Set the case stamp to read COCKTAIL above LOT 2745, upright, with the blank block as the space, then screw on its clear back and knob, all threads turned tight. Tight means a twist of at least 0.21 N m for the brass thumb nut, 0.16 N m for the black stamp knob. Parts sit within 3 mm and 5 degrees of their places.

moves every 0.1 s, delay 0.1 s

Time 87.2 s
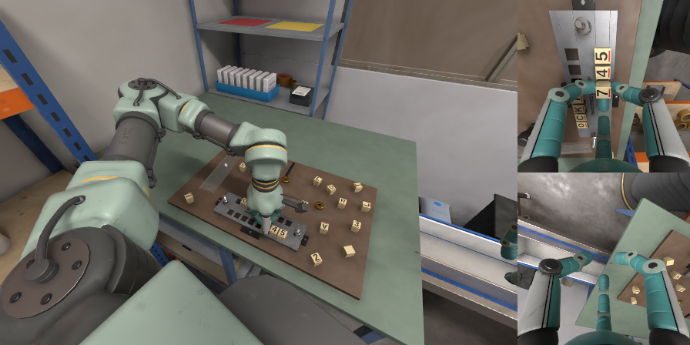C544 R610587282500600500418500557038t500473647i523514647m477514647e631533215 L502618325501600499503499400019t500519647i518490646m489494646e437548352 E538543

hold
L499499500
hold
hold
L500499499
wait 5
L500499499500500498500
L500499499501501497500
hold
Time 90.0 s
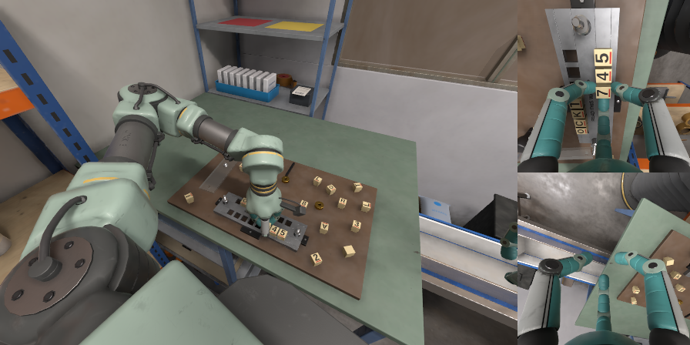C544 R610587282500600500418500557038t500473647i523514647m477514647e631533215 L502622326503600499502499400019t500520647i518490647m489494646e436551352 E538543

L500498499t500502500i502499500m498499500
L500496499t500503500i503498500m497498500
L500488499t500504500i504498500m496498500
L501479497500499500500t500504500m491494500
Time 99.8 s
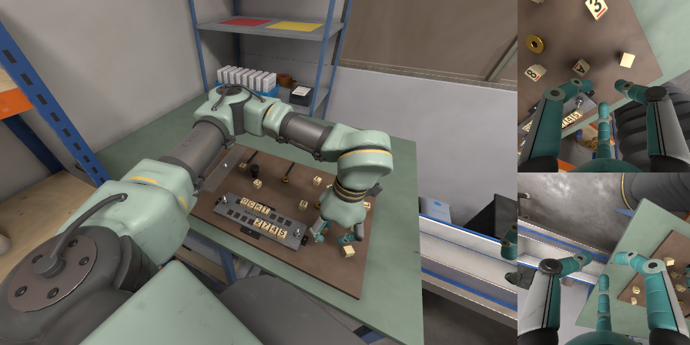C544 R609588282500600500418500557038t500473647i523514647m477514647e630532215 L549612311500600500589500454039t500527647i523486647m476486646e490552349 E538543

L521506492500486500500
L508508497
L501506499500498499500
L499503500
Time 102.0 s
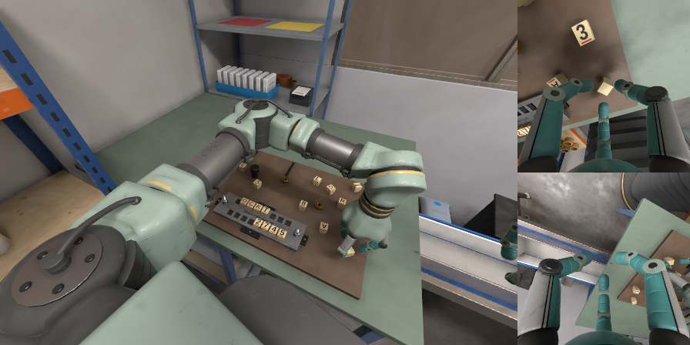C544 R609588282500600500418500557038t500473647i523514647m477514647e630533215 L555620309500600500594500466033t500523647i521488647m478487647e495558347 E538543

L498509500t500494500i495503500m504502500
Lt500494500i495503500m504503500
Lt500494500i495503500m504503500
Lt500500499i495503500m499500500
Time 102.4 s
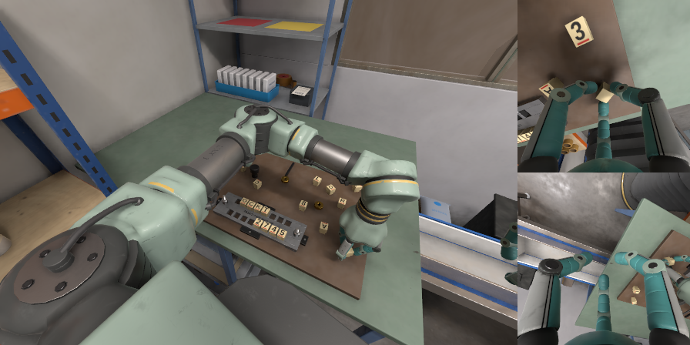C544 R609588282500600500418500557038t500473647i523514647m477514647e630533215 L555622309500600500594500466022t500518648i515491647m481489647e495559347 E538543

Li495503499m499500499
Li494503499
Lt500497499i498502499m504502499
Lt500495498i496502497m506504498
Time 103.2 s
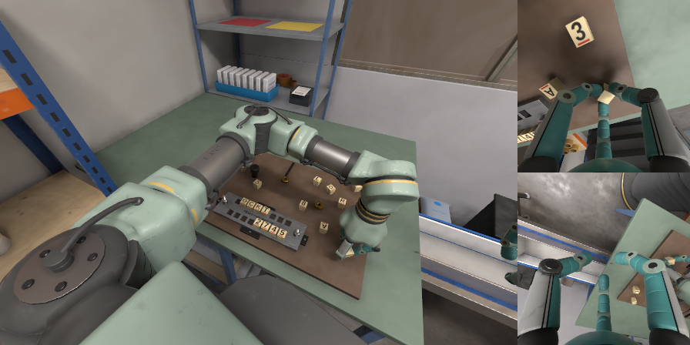C544 R609588282500600500418500557038t500473647i523514647m477514647e630533215 L554623309500600500594500466018t500517647i510494646m481489647e495559347 E538543

hold
L499485499
L497471500500499500500
L488460503500495500500
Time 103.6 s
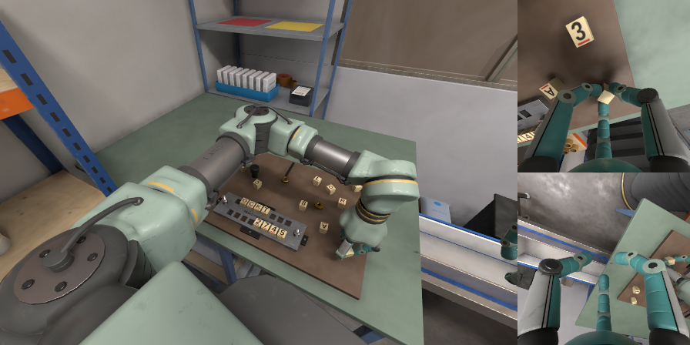C544 R609588282500600500418500557038t500473647i523514647m477514647e630533215 L554620309500600500594500466018t500517647i510494646m481489647e495557347 E538543

L475460508500490500500
L457471515500483499500
L441485521499477499500
L428495525499471498500
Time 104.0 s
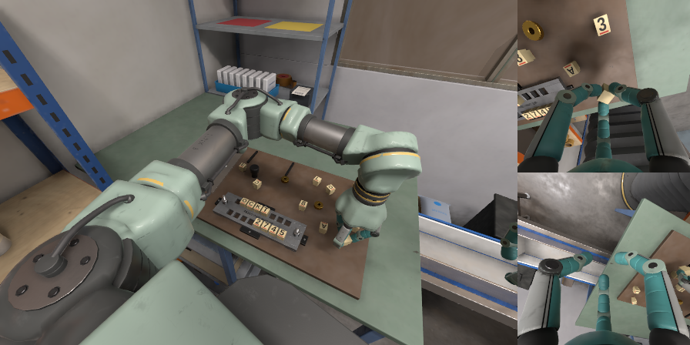C544 R609588282500600500418500557038t500473647i523514647m477514647e630533215 L542608314501600500598499483018t500517647i510494646m481489647e482551352 E538543

L421499527498468499500
L418499528498467499500
L418499528498467499500
L422499527498468499500t500496498i498501499
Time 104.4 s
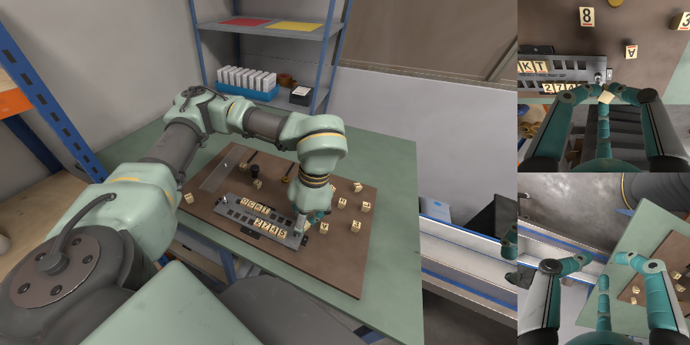C544 R609587282500600500418500557038t500473647i523514647m477514647e631533215 L519608322504600499599497516018t500517647i510494646m481489647e450554354 E538543

L428500524498470500500
L442507519499476500500
L457514514499482501500
L475519508500490501500
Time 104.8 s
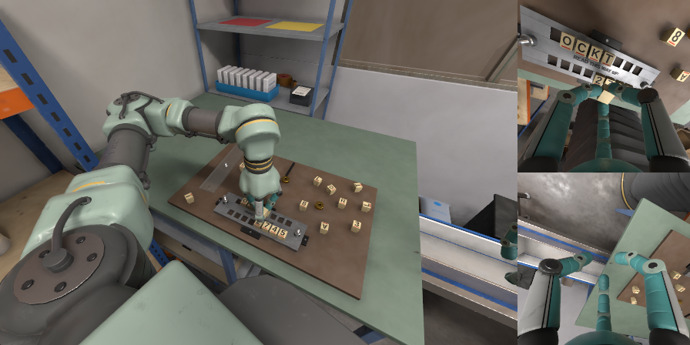C544 R610587282500600500418500557038t500473647i523514647m477514647e631533215 L495610331505600498586496550018t500517646i510494646m481488647e423556348 E538543

L489520504500495501500
L497518500
L500514499
L500509498
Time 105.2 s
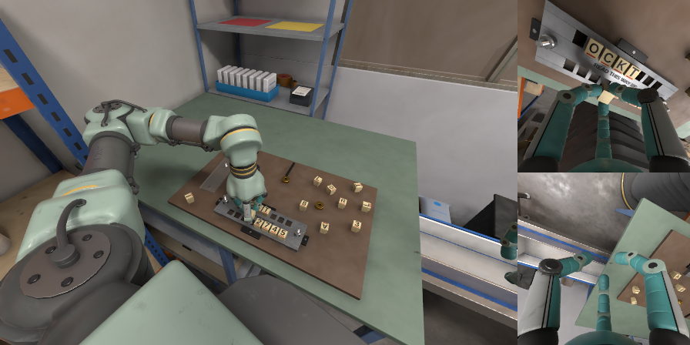C544 R610588282500600500418500557038t500473647i523514647m477514647e631533215 L491617332505600498584497554018t500517646i510494646m481488647e420559346 E538543

hold
hold
hold
hold
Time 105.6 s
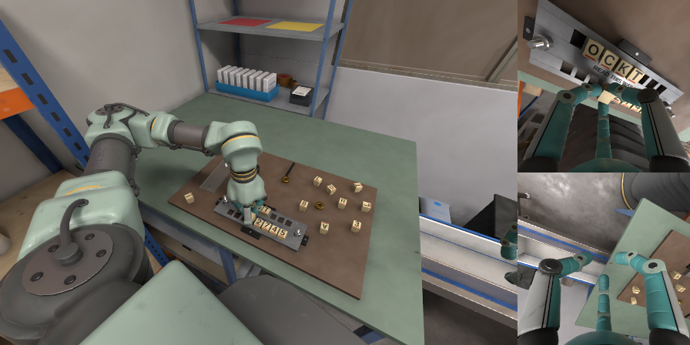C544 R610587282500600500418500557038t500473647i523514647m477514647e631533215 L492618332505600498584497554018t500517646i510494646m481488647e420559346 E538543

hold
hold
L501498498
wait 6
L500499499
hold
L500500499
L500501499
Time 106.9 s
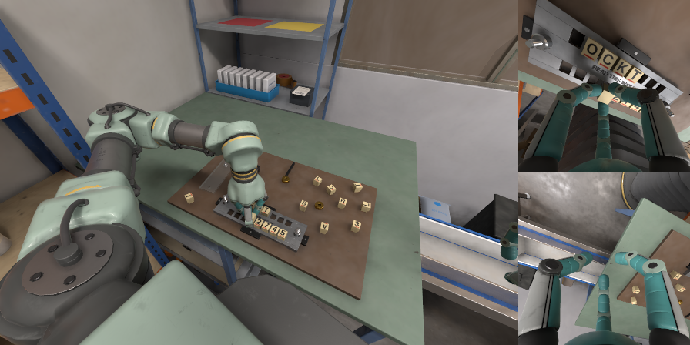C544 R610587282500600500418500557038t500473647i523514647m477514647e631533215 L492618332505600498584497554018t500517646i510494646m481488647e420560346 E538543

L500503499
L500503499
L500504499
L500505499
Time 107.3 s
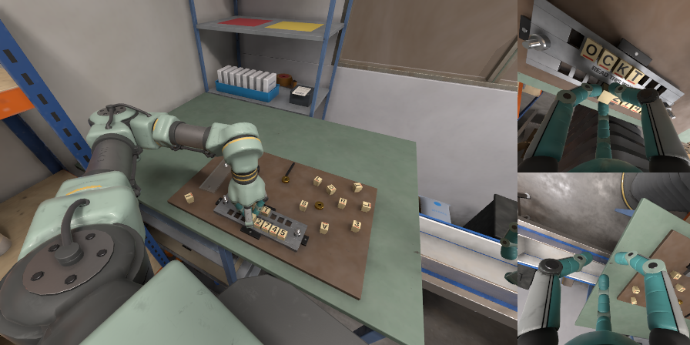C544 R610587282500600500418500557038t500473647i523514647m477514647e631533215 L492620332505600498584497554018t500517646i510494646m481488647e420560346 E538543

hold
hold
hold
hold
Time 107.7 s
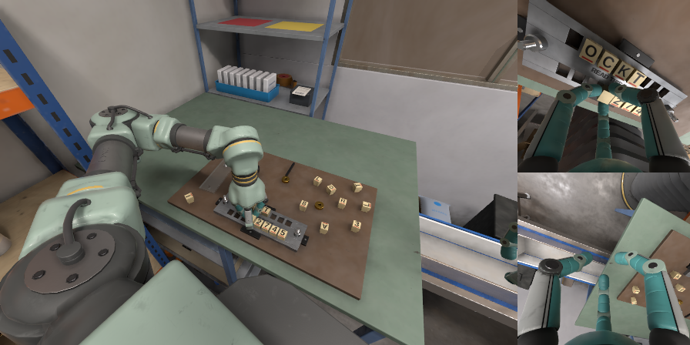C544 R610587282500600500418500557038t500473647i523514647m477514647e631533215 L492621332505600498584497554018t500517646i510494646m481488647e420561346 E538543

L499497498
L499496498
L500493499
L500491499
L500491499
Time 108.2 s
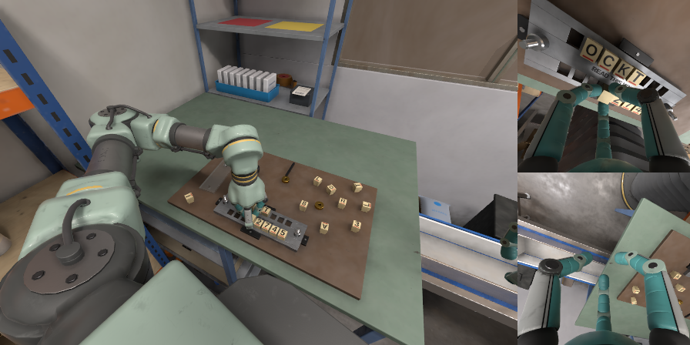C544 R610587282500600500418500557038t500473647i523514647m477514647e631533215 L492620332505600498584497554018t500517646i510494646m481488647e420560346 E538543

L500493499
L500495499
hold
hold
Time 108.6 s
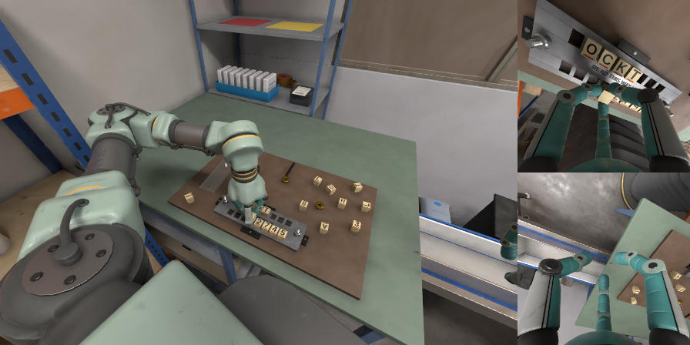C544 R610587282500600500418500557038t500473647i523514647m477514647e631533215 L492618332505600498584497554018t500517646i510494646m481488647e420559346 E538543

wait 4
L499499498
hold
L499501498
L499503499
L499504499
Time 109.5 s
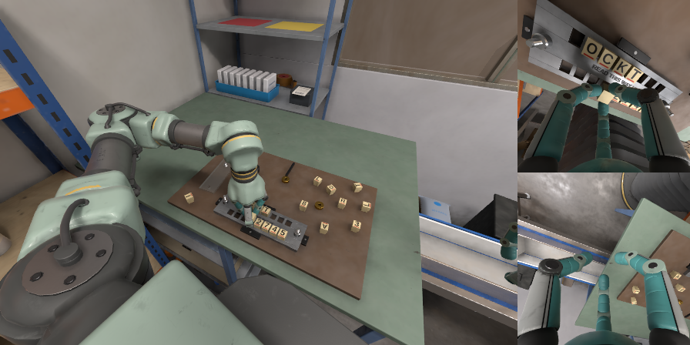C544 R610587282500600500418500557038t500473647i523514647m477514647e631533215 L492619332505600498584497554018t500517646i510494646m481488647e420560346 E538543

L499504499
L500505499
L500505499
L500504499
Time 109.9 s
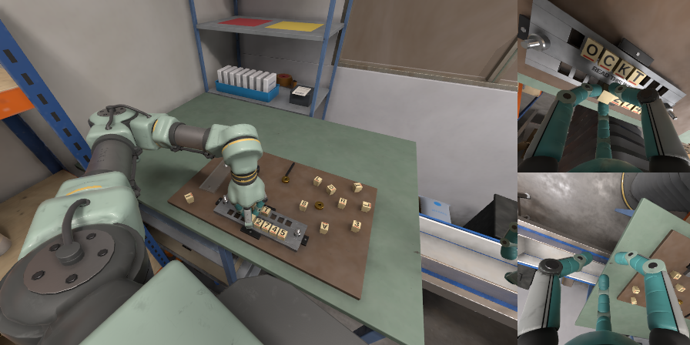C544 R610587282500600500418500557038t500473647i523514647m477514647e631533215 L492621332505600498584497554018t500517646i510494646m481488647e420561346 E538543

hold
hold
hold
L500500498
L500502498t500497499i498501499m504503498
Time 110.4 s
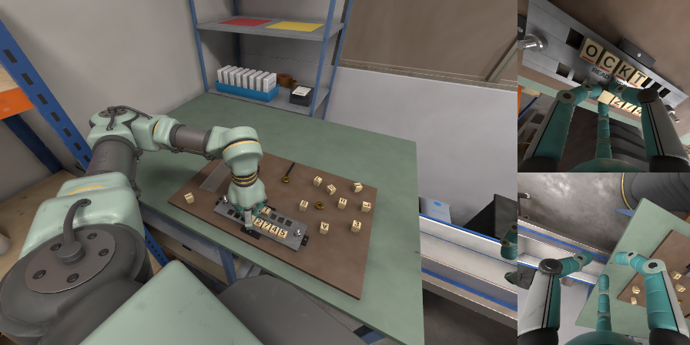C544 R610587282500600500418500557038t500473647i523514647m477514647e631533215 L492622332505600498584497554018t500517646i510494646m481488647e420561346 E538543

Lt500499500i499500500m501501500
L499500499t500501500i501500500m499500500
L499498499t500502500i502499500m498499500
L499495499t500503500i503498500m497498500
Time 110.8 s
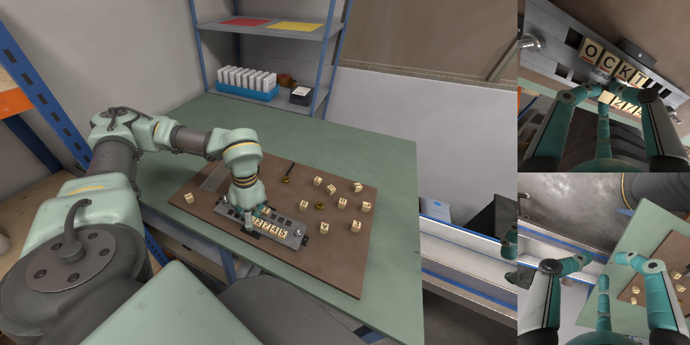C544 R610587282500600500418500557038t500473647i523514647m477514647e631533215 L492622332505600498584497554021t500519647i511493646m480488647e420561346 E538543

L500488499t500504500i504497500m496498500
L499478501t500506500i510494500m496498500
L494464510m499500500
L488452523501500501500
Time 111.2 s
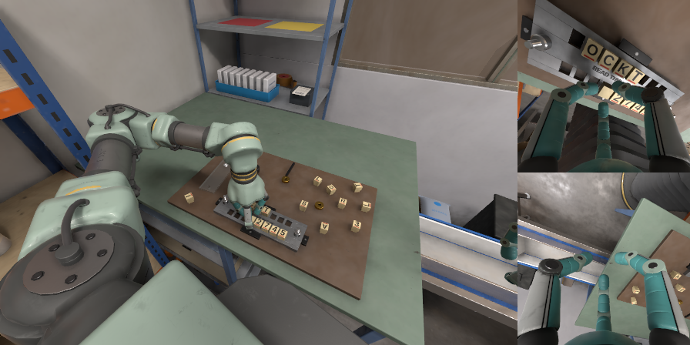C544 R610588282500600500418500557038t500473647i523514647m477514647e631533215 L491614334505600498584497554035t500525647i520488646m477486647e419558346 E538543

L479444541t500502500i505498501
L472443556501500502500m499500500
L467451566501500503500i502499500m499500500
L466463567501500503500t500501500
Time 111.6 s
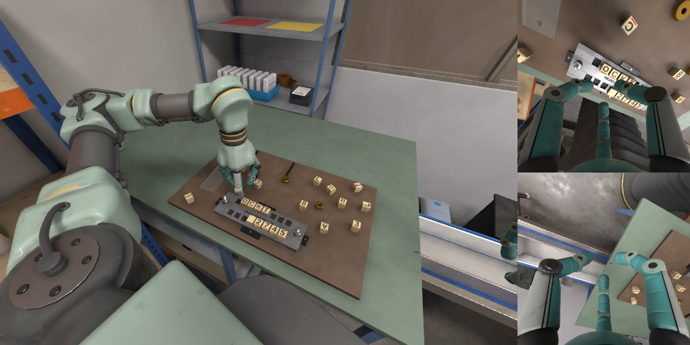C544 R610587282500600500418500557038t500473647i523514647m477514647e631533215 L482596353503600499584498554038t500527647i523487647m476486647e412550342 E538543

L471478557501500503500
L477489543
L487497525
L494499511
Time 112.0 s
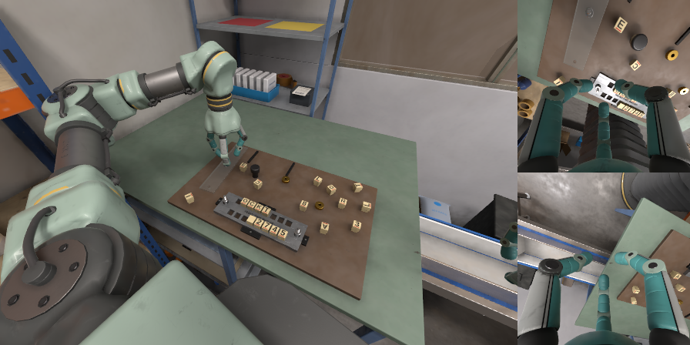C544 R610587282500600500418500557038t500473647i523514647m477514647e631533215 L474592367501600499584500554039t500527647i523486646m476486647e410547341 E538543

L498499502501500501500
hold
hold
R500499499 L510494495e511502506
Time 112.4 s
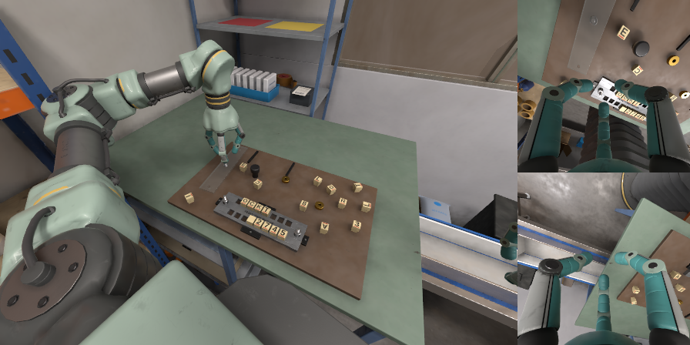C544 R610587282500600500418500557038t500473647i523514647m477514647e631533215 L474592368500600500584500554039t500527647i523486646m476486647e410547341 E538543

R501499500 L520489491
R501499500500499500500 L535485485
L547484481
L557489477
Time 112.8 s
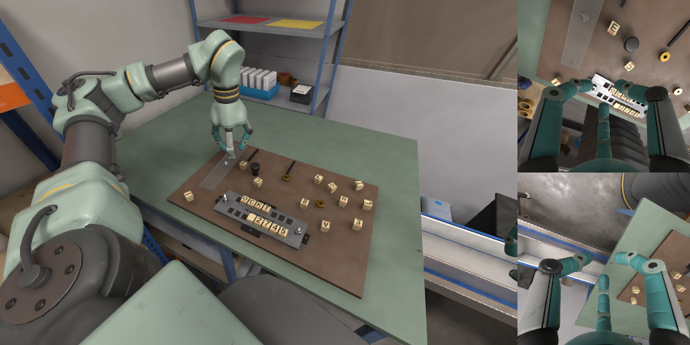C544 R610585283500600500418500557038t500473647i523514647m477514647e631531215 L486586364500600500584500554039t500527647i523486646m476486647e418544345 E538543

L563495474
L565498473
L565498473
L562499474
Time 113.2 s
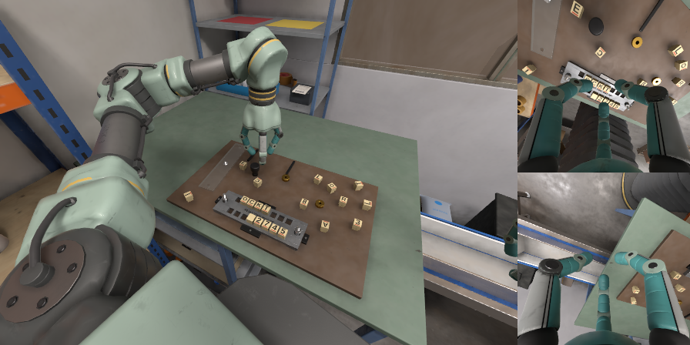C544 R610585283500600500418500557038t500473647i523514647m477514647e630531215 L508585355500600500584500554039t500527647i523486646m476486647e437543352 E538543

L557499476
L546499480
L534498485
L520498491
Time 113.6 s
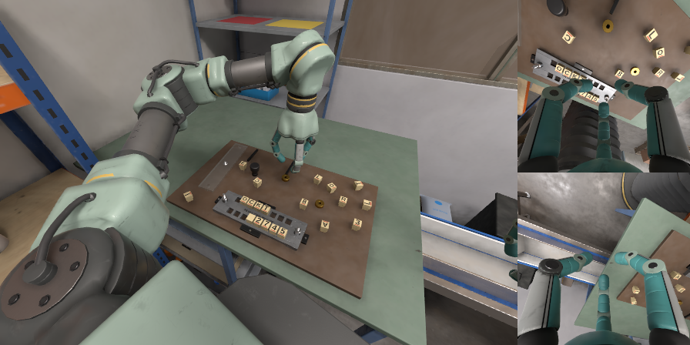C544 R610585283500600500418500557038t500473647i523514647m477514647e630531215 L523585349499600500584500554039t500527647i523486646m476486647e454542354 E538543

hold
hold
hold
hold
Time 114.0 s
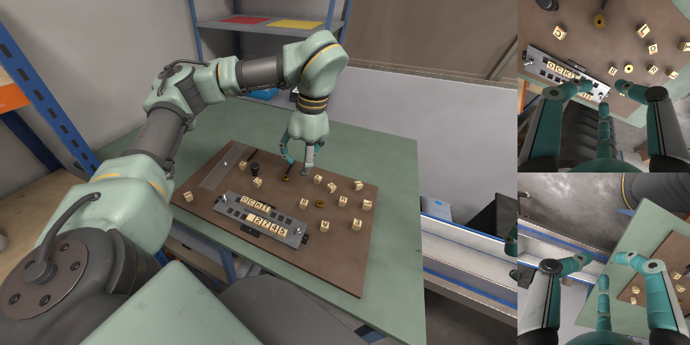C544 R610585282500600500418500557038t500473647i523514647m477514647e630531215 L525585348500600500584500554039t500527647i523486646m476486647e457542354 E538543

hold
hold
L499499499
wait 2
B500500503
L499499499 B498499513
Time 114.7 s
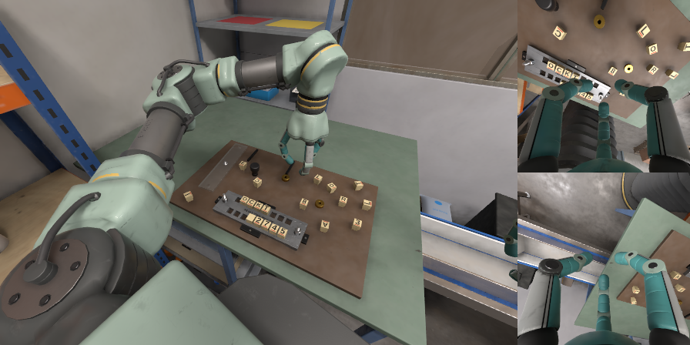C544 R610585283500600500418500557038t500473647i523514647m477514647e630531215 L525585348500600500584500554039t500527647i523486646m476486647e457542354 E538543

B496497528
B494496543
B492495555
B491495564
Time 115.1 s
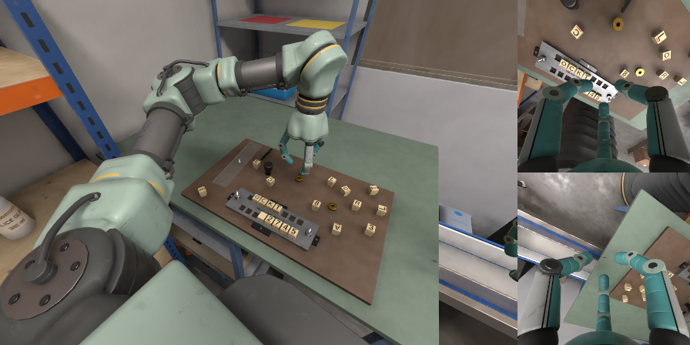C544 R609585282500600500418500557038t500473647i523514647m477514647e630531212 L525585348500600500584500554039t500527647i523486646m476486647e460542355 E538543

B490494570
B489493574
B489493574
B490494571
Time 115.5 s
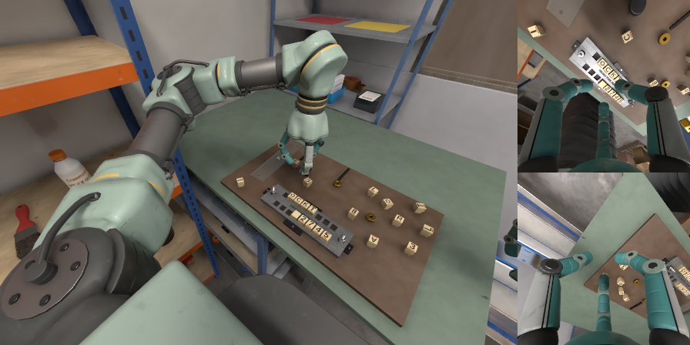C544 R610585282500600500418500557038t500473647i523514647m477514647e630531215 L525585348500600500584500554039t500527647i523486646m476486647e457542354 E538543

B491494565
B492495556
B494496544
L500499499 B496498530
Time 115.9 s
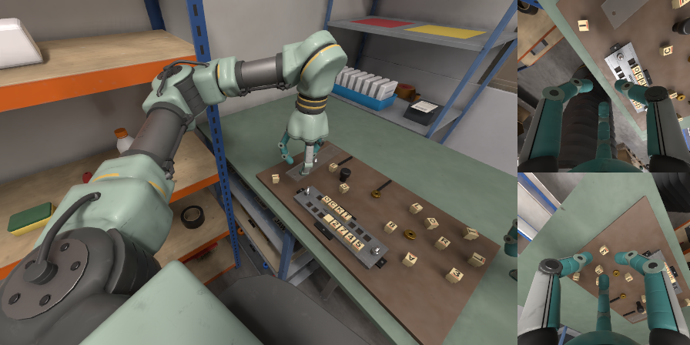C544 R610585283500600500418500557038t500473647i523514647m477514647e630531214 L525585348500600500584500554039t500527647i523486646m476486647e459542355 E538543

B498499515
hold
hold
hold
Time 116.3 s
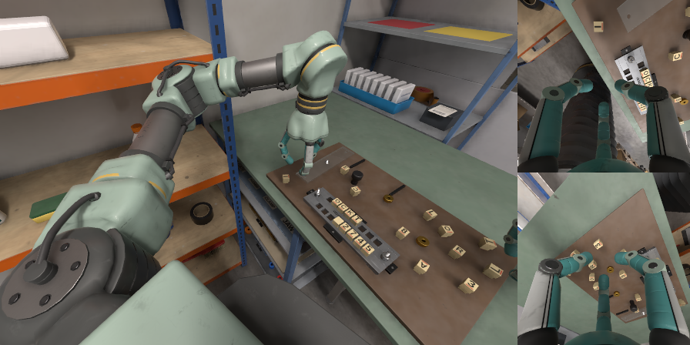C544 R610585283500600500418500557038t500473647i523514647m477514647e630531215 L525585348500600500584500554039t500527647i523486646m476486647e457542354 E538543

hold
hold
hold
hold
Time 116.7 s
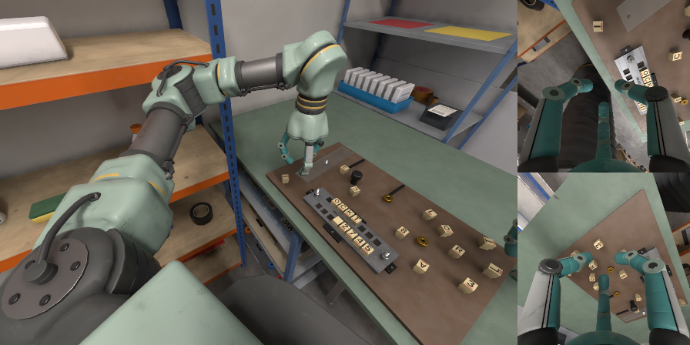C544 R610585283500600500418500557038t500473647i523514647m477514647e630531215 L525585348500600500584500554039t500527647i523486646m476486647e457542354 E538543

hold
E496500
E477501
E445502
E411504
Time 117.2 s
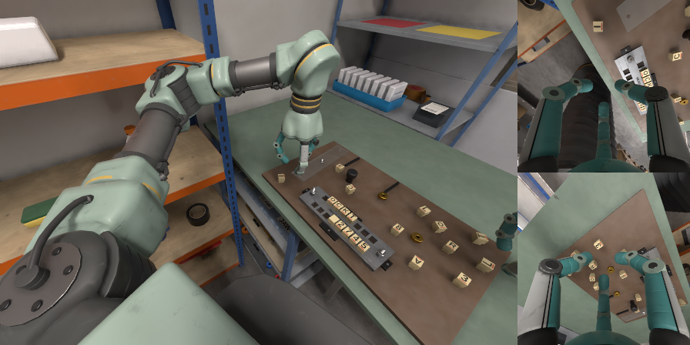C544 R602585296500600500411500546038t500473647i523514647m477514647e631531232 L509585351500600500577500564039t500527647i523486646m476486647e441542348 E531543

E387505
E379505
E390505
E419503
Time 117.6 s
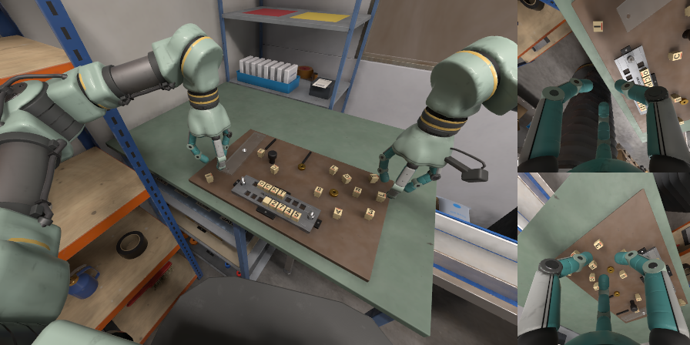C545 R563585334500600500400500504038t500473647i523514647m477514647e616531288 L456585344500600500542500591039t500527647i523486646m476486647e395542312 E506545

hold
hold
hold
hold
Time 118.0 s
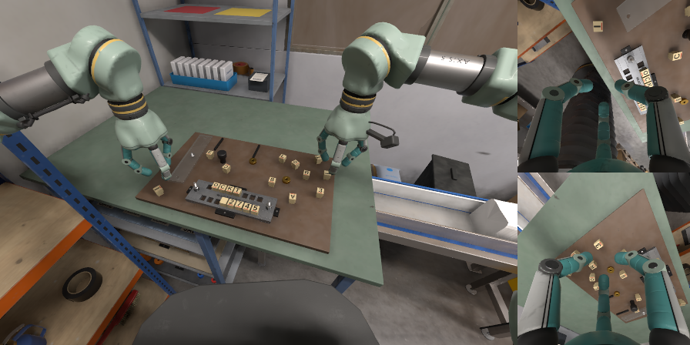C545 R545585343500600500401500488038t500473647i523514647m477514647e605530306 L438585336500600500527500596039t500527647i523486646m476486647e383542295 E497545

hold
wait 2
R501501503500492500500 L510502499500509500500
R502504509500482500500 L522505501500519500500
R503509517500468500500 L540511502500533500500
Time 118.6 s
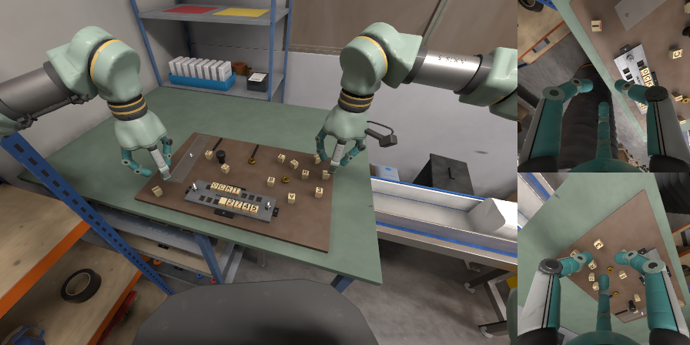C545 R545585344500600500402500480038t500473647i523514647m477514647e605531306 L441586336500600500536500593039t500527647i523486646m476486647e385542297 E497545

R504513523500457500500 L553515504500544500500
R505516529500447500500 L565518505500554500500
R506517532500442500500 L571519506500560500500
R505518533501439500500 L574520505500563500500
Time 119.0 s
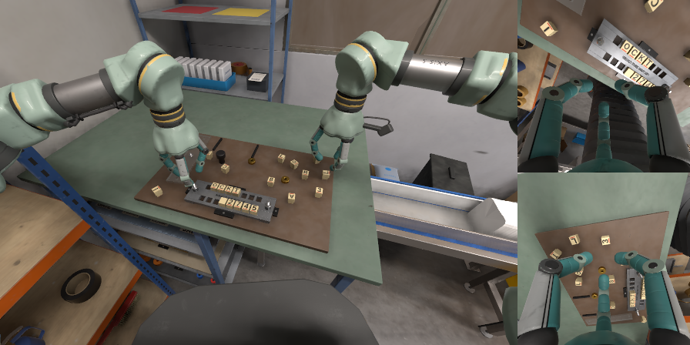C545 R547592355500600499435499424038t500473647i523514647m477514647e601531309 L464593338499600499587501550039t500527647i523486646m476486647e399542306 E497545

R505518533501438500500 L575521505501564499500e563506529
R505517533501438500500 L575521505501564499500
R505517533501438500500 L575522505500564499500
R505518533501438500500 L574521505500564500500
